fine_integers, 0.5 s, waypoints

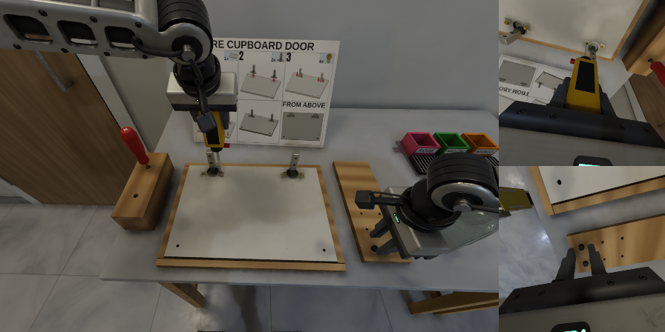R 273 -267 893, 0 0 -100, 100 -1 0, 25. L 477 78 1037, 34 0 -94, 2 100 0, 42. Base. Head 0 50. Camera 116 0 1320, 64 0 -76, 0 -100 0
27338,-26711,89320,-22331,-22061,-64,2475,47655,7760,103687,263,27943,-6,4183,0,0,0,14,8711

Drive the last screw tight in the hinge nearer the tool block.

27400,-26722,89333,-22358,-22051,-57,2475,47752,7764,102847,258,27916,-35,3194,1,2,6,10,8707
